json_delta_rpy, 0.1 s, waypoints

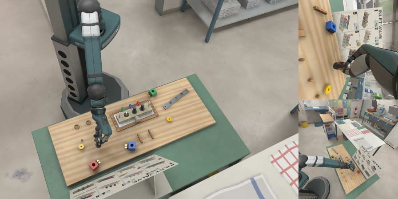R 450 -583 101, -15 -53 -83, 94 -35 5, 2, tips 15 33 124, 16 57 125, 6 44 64. Base. Camera 791 -979 1264, -17 51 -84, 90 44 8

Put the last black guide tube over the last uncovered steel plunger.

{"arm": {"position": {"x": 21.0, "y": 72.9, "z": 24.5}, "rotation": {"roll": 0.4, "pitch": 0.1, "yaw": 4.9}, "grip": 0.00, "thumb": {"thumb_x": 0.9, "thumb_y": 9.3, "thumb_z": -2.8}, "index": {"index_x": 1.3, "index_y": -9.2, "index_z": -3.1}, "middle": {"middle_x": 0.0, "middle_y": 0.9, "middle_z": -1.0}}, "base": {"forward": 1.0, "left": 0.0, "turn_left": 0.0}}
